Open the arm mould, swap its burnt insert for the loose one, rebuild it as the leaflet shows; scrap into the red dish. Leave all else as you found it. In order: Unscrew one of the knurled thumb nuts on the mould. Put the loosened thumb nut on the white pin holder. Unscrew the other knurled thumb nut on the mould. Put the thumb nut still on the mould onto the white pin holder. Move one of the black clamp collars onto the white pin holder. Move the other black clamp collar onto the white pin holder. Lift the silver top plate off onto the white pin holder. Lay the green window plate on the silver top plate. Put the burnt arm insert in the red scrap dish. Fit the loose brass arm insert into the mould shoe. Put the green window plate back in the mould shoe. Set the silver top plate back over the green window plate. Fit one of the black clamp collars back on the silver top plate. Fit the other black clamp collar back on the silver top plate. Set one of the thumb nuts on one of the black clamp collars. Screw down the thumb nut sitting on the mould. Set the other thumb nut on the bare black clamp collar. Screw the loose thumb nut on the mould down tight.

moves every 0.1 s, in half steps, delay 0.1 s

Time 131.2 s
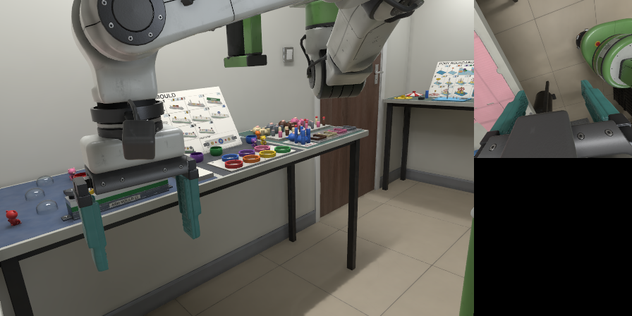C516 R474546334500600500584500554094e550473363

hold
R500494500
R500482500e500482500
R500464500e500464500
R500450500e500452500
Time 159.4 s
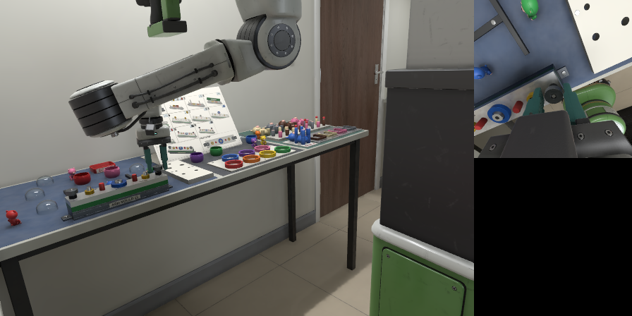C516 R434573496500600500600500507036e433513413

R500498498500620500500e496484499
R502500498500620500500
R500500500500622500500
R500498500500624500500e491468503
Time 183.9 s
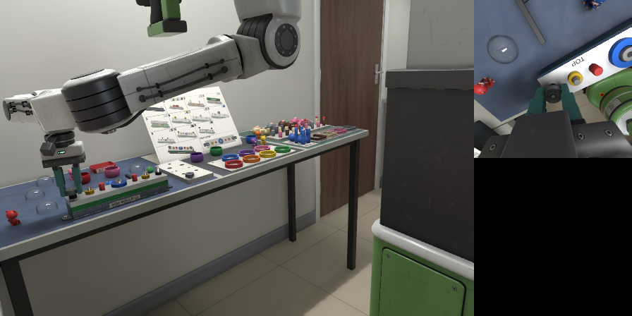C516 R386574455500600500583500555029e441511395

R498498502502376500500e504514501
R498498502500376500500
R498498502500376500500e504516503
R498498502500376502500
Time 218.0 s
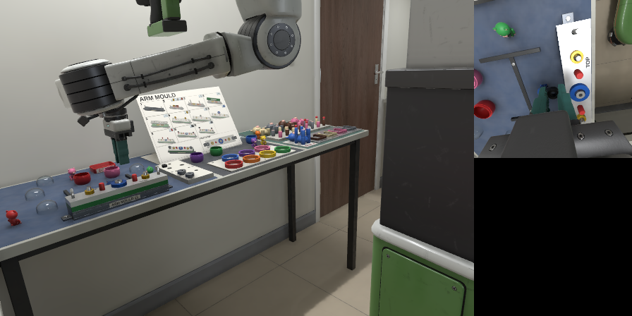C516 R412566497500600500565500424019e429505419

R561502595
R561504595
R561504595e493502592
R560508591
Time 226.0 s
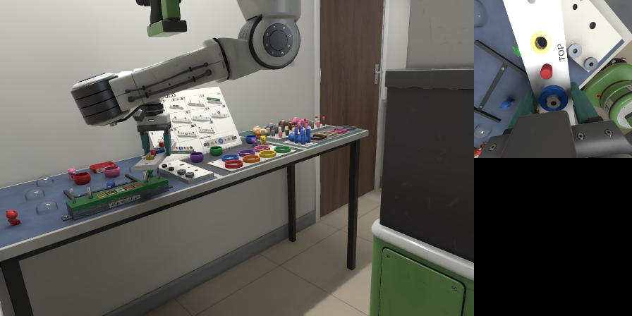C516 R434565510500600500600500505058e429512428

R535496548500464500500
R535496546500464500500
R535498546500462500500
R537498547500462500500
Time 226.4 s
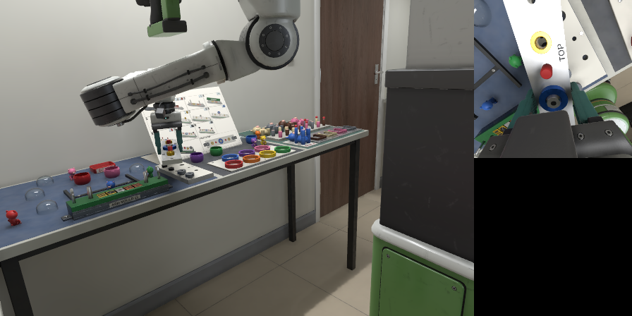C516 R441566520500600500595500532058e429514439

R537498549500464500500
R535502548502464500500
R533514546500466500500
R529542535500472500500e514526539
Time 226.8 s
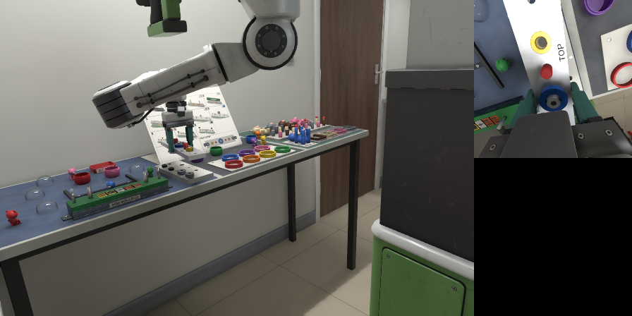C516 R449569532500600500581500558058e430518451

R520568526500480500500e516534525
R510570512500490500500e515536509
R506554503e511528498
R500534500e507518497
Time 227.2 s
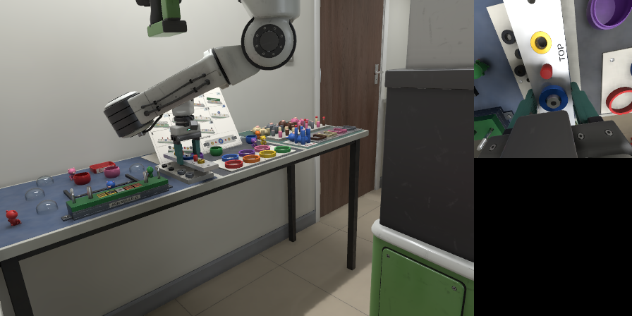C516 R451582534500600500577500564058e433525454

R500528498500498500510e505510497
R500514500500498500509
hold
hold
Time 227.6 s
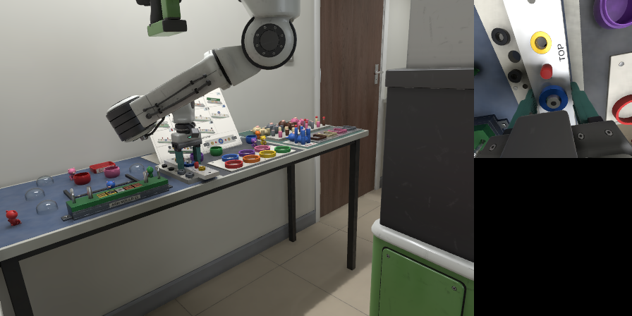C516 R451586534500600500577500564061e434526453

hold
hold
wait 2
R500486498
R500466500
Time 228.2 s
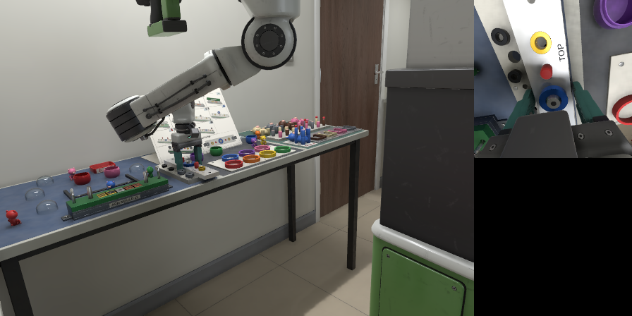C516 R451585534500600500577500564067e434526453

R500438500
R497420495500504500503
R480424472500522500500
R462442447500540500500
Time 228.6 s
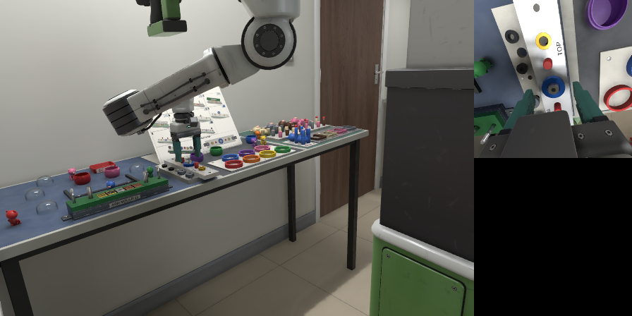C516 R451572533500600500579500562067e431520452

R447468428500554500500e483464420
R441488419500562500500e489470407
R439498415500566500500e498478404
R439500413500568500500e504480405
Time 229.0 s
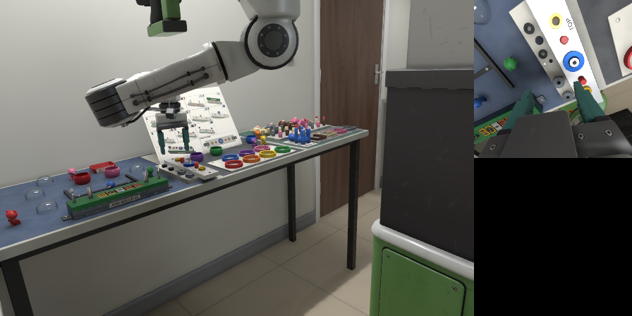C516 R440566518500600500597500526070e429513433

R439500415500568500500e509480410
R437500415498566500500e512478415
R437500417498566500500e515478419
R437500415500566500500e519478422
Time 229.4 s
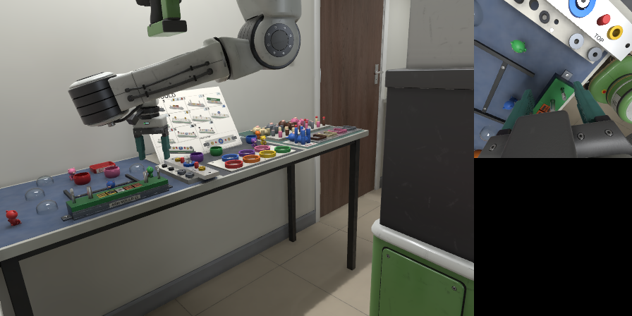C516 R427567500500600500598500478070e432509415

R439498415500568500500e523480425
R441500417500566500500e523480433
R447508428500558500500
R457520442500546502500
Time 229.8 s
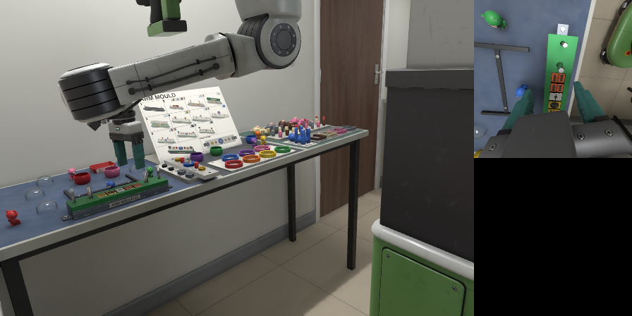C516 R414567482500600500576500436070e437505401

R475526467500528502500
R490528488
R498520498
R500506500500500500500
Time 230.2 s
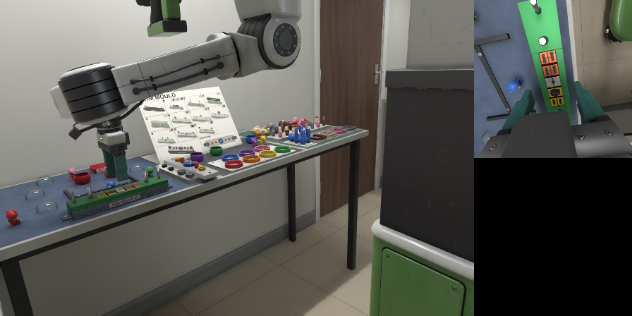C516 R410572476500600500564500424070e438508398

R500498500
hold
hold
R502510500
R502524500
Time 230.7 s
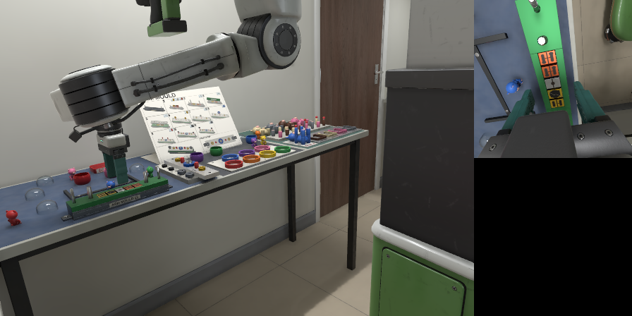C516 R410573476500600500564500423070e439508398

R502538500
R502542500
R502540500
R500530502e499508508
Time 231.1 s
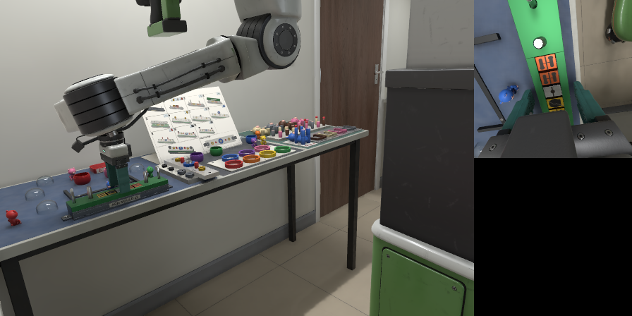C516 R410582476500600500564500424070e439513399

R502516502e499504504
Re500500502
hold
R498498498500500500460
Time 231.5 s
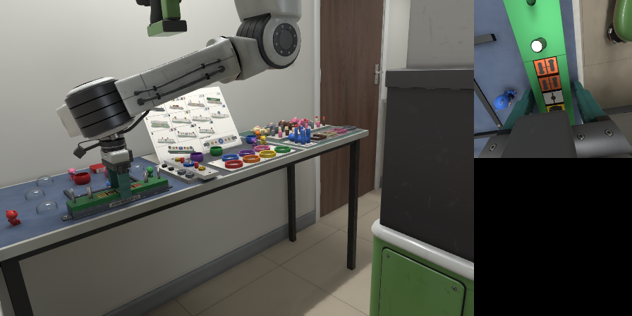C516 R410584476500600500564500423070e439513400

R500500500500500500460
R500500500500500500460
hold
R500498500500500500460
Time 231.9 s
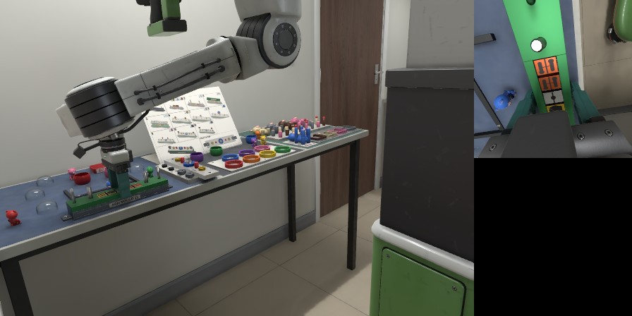C516 R410584476500600500564500423058e439513400

R500498500500500500490
R500498500500500500490
R500498500500500500490
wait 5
R500484500
R500466500
R500450500
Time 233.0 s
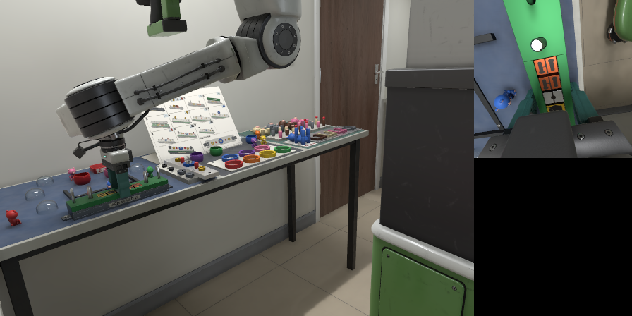C516 R410581476500600500564500423058e439512399

R502442498
R500438500
R502440500500498500500
R507448509500492500500
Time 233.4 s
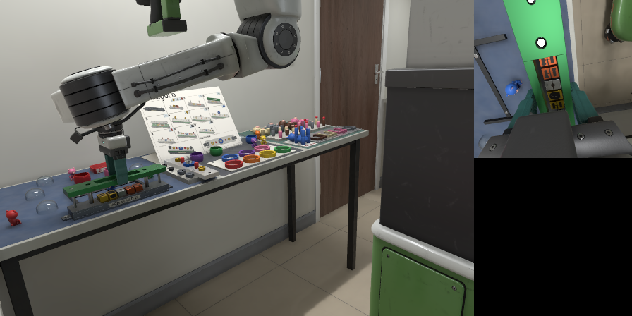C516 R410571476500600500565500424058e438506398

R515460521500484500500e488476514
R525476535500474500500
R533490544500468500500
R538498551500464500500
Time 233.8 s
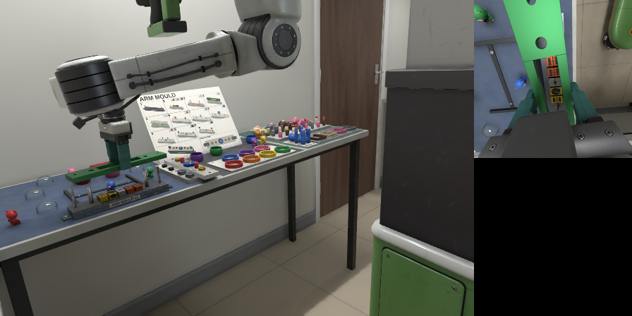C516 R415564482500600500577500436058e435504402

R536500551500462500500
R536500551500462500500
R537500549500462498500
R538500551500462498500
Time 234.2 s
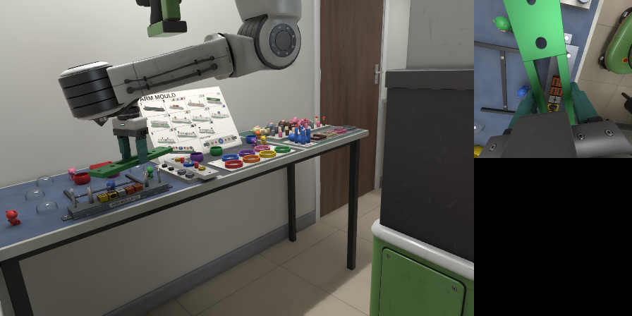C516 R422565493500600500592500461058e432507411

R538500551500462500500e488510549
R538500551500462500500e488506549
R537498549500462500500e490508549
R537498549500462500500e492512549
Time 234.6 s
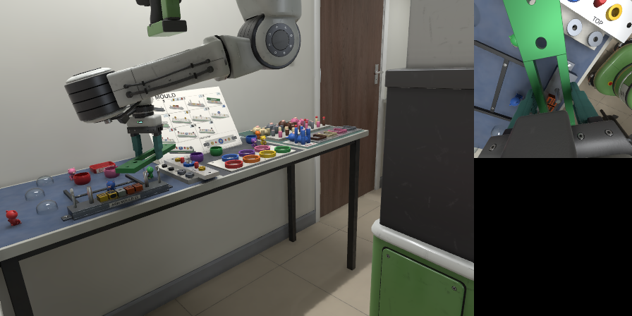C516 R429565503500600500599500485058e430509422

R538498551500462500500e493512554
R538500551500462500500e495512556
R537500549500462500500e497510556
R537500549500462500500e497510552
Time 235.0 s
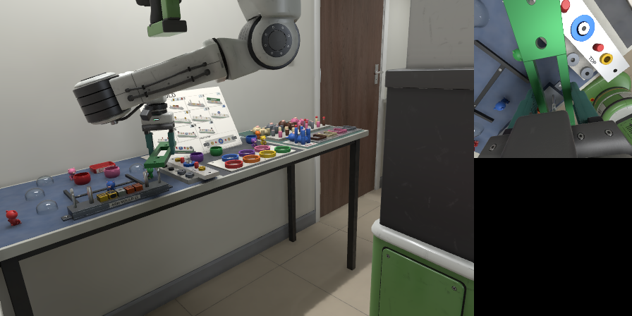C516 R437566514500600500599500514058e429512433

R536498551502462500500e499510553
R536498551502462500500e503512555
R537498549500462500500e505512558
R537504547500462500500e507512558
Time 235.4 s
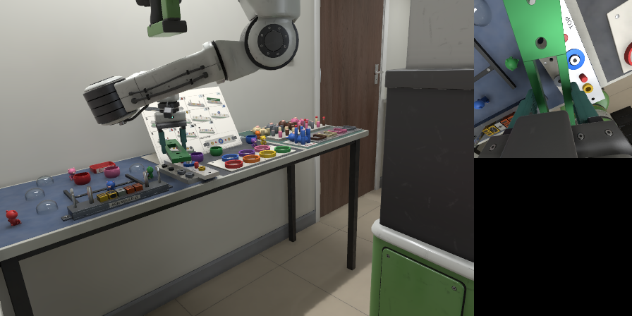C516 R444566524500600500591500541058e429515445

R533510544500466500500e508514550
R525516535500474500500e508514538
R518520523500482500500e508516524
R510524514502490500500e506516511
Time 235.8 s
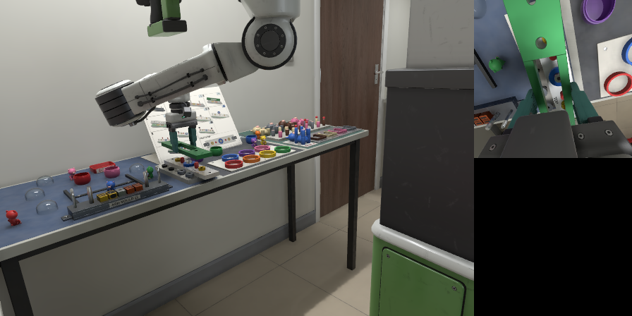C516 R451570533500600500579500562058e431518453

R507526509502494500500e506516503
R504530503e506516501
R502528500e506514501
R500526500e504512499
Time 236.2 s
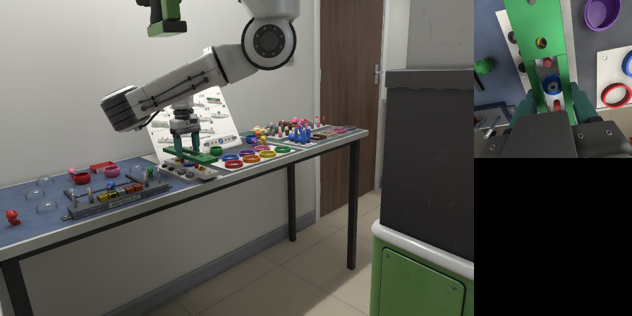C516 R451576534500600500577500564058e432522454

R500524500498498500510
R500514498
R500504498500500500500
hold
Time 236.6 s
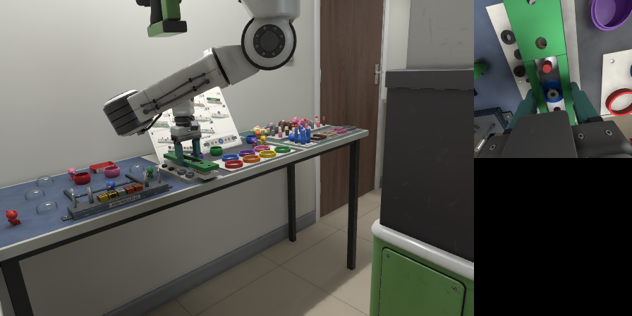C516 R451580534500600500577500564068e432523454

hold
hold
R500482500
R498462498500502500500
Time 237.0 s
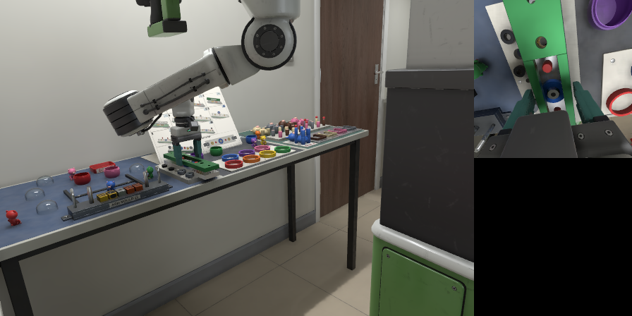C516 R451579534500600500577500564068e432523454

R490440486500510500500
R477430468500522500474
R457448442500542500500e482458440
R440478421500556500500e486466413
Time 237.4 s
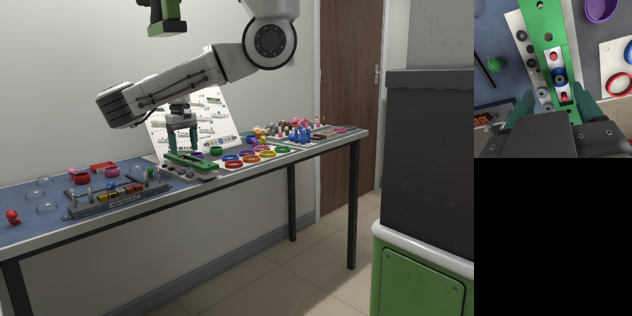C516 R446567528500600500586500550068e429516447

R432496412500564498500
R432500410500566500500
R432500410500566500500
R432500410498566500500
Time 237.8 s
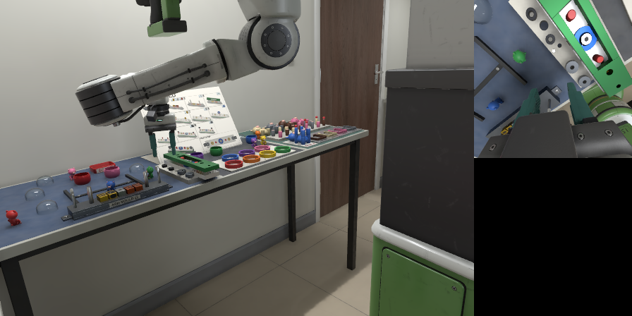C516 R432566509500600501600500506042e430512426

R432500412498566500500e512470415
R432498412500566502500
R430498409500566502500
R434500412500566500500
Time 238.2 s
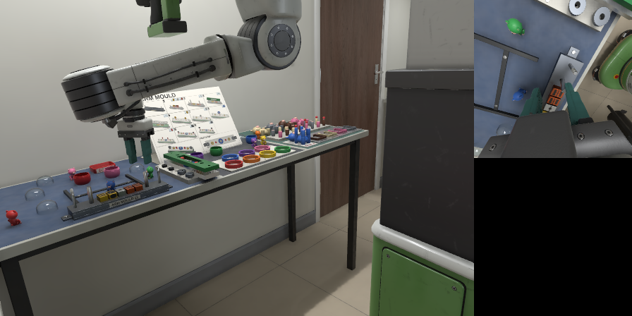C516 R418566489500600500591500459042e433507408

R435506414500562500500
R440514421500558500500e523488449
R457528444500542500500
R475542467500524502500
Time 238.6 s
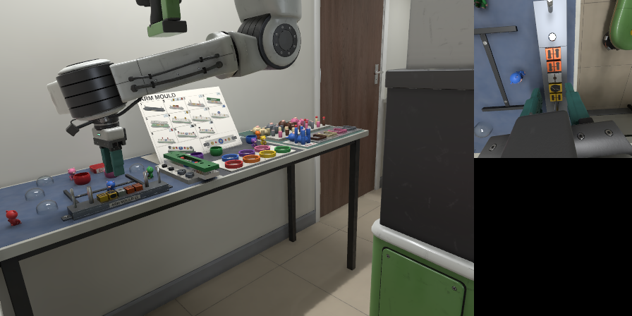C516 R406571473501600500567500426042e438505398

R490546486500512502500
R497536495
R500520500
R500508500
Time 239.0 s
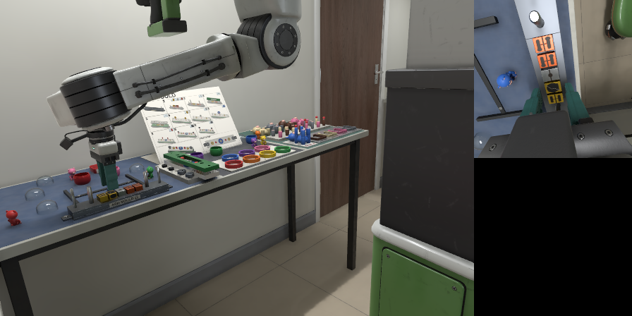C516 R405577472500600500564500423042e440509397

hold
hold
hold
R502508500
R502518500
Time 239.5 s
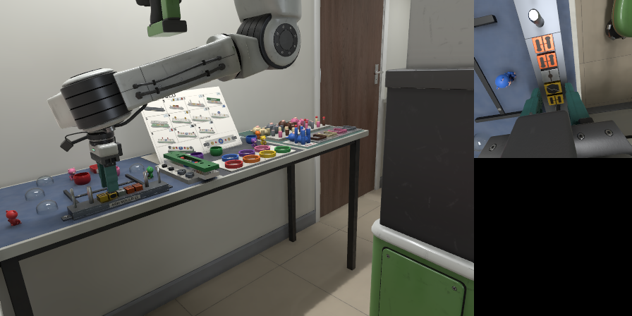C516 R405579472500600500564500423042e440510397

R500524500
R500522500
R500514500
hold
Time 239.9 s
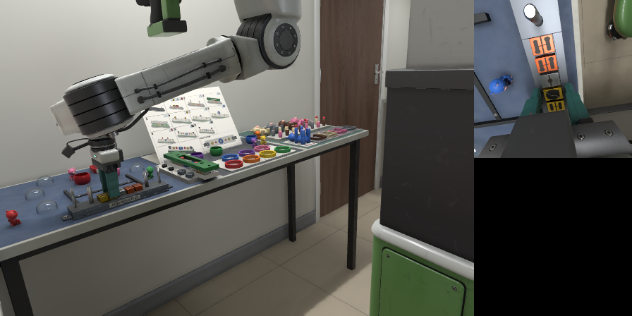C516 R405583472500600500565500424042e440512398

hold
R502500500500500498460
R500500500500500498460
R500500500500500500460
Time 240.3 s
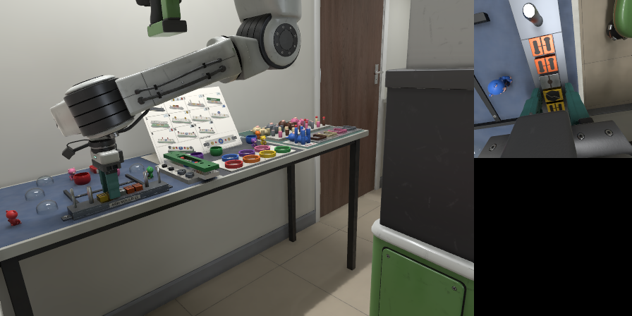C516 R405583472501600500565500424042e440512398

hold
hold
R500498500500500500463
hold
